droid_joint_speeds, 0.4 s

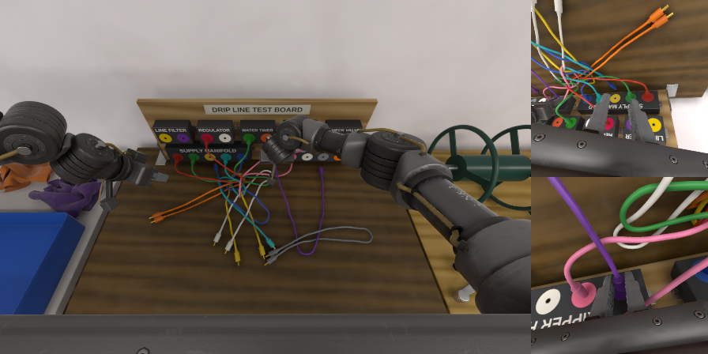R joints 66 4 -89 59 -52 -43 129, 671 -38 67, 52 0 -85, -1 100 -1, 17. L joints 84 61 -95 127 -58 -27 123, 494 296 215, 45 -22 -87, 43 90 0, 28. Torso joints 857. Base. Head 0 54. Camera 123 0 723, 58 0 -81, 0 -100 0

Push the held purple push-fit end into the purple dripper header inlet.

[0.00, -0.01, 0.00, -0.02, 0.00, 0.01, -0.01, 0.75, 0.00, 0.00, 0.00, -0.01, 0.01, 0.01, -0.01, 0.74, 0.000, -0.001, 0.000, -0.002, 0.00, 0.00]
